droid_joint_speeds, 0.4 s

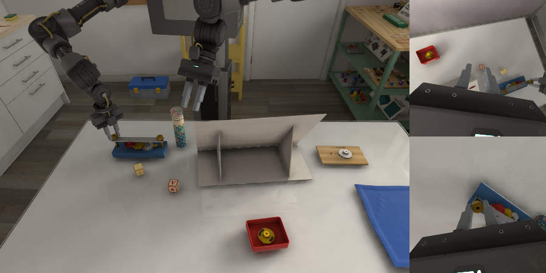R joints 70 36 -99 99 -71 -20 92, 459 -256 92, 0 0 -100, -86 51 0, 25. L joints 104 25 -106 125 -70 -31 -8, 541 124 344, 56 -16 -81, -28 -96 0, 29. Torso joints 825. Base. Camera 1126 356 758, -72 -24 -65, -27 96 -5

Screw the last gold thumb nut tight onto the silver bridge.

[-0.01, -0.01, 0.01, -0.03, -0.01, 0.00, 1.94, 0.81, 0.00, 0.00, 0.00, -0.01, 0.00, 0.00, -0.01, 0.73, 0.000, 0.000, 0.000, 0.000]
